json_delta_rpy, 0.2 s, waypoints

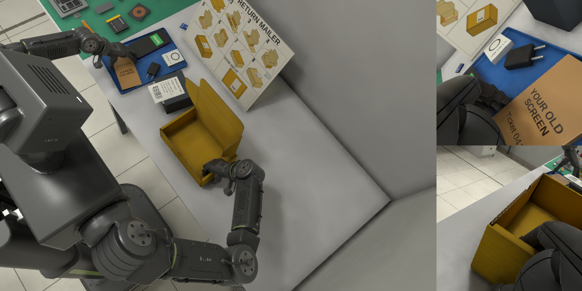R 395 -116 775, -28 -3 -96, -12 99 0, 17, tips 13 24 105, 17 54 106, 3 54 105, -11 55 102, -23 56 92. L 399 447 769, 1 0 -100, -98 22 -1, 81, tips 12 7 104, 17 -86 105, 3 -86 105, -11 -87 102, -24 -86 87. Base. Camera 121 -323 1934, 30 23 -93, 79 -60 11

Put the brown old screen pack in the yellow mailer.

{"right": {"position": {"x": 0.1, "y": 0.1, "z": -0.3}, "grip": 0.21, "thumb": {"thumb_x": -0.2, "thumb_y": -0.3, "thumb_z": 0.2}, "middle": {"middle_x": 0.0, "middle_y": -0.6, "middle_z": -0.2}, "ring": {"ring_x": 0.0, "ring_y": -0.4, "ring_z": -0.1}, "little": {"little_x": 0.0, "little_y": -0.4, "little_z": 0.0}}, "left": {"position": {"x": 0.0, "y": -0.5, "z": -6.9}, "thumb": {"thumb_x": 0.1, "thumb_y": 0.4, "thumb_z": -0.3}, "index": {"index_x": 0.0, "index_y": -1.2, "index_z": -0.2}, "middle": {"middle_x": 0.0, "middle_y": -0.1, "middle_z": 0.0}, "ring": {"ring_x": 0.0, "ring_y": -0.1, "ring_z": 0.0}, "little": {"little_x": 0.0, "little_y": -0.2, "little_z": 0.3}}, "base": {"forward": 0.1, "left": 0.0, "turn_left": 0.0}}
